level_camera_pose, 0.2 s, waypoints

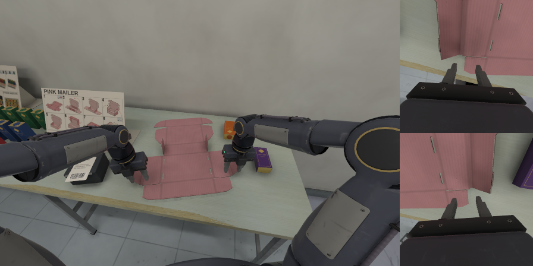R 133 540 398, -10 100 -1, 99 10 12, 45. L -234 540 354, 10 99 1, 99 -10 12, 45. Base. Camera 611, 0 66 75, 100 0 0
R533635349490600499599510512045 L441635338510599501599490512045 B500500500

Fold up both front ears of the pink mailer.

R529644346491600499599509512045 L446644335509600501599491512045
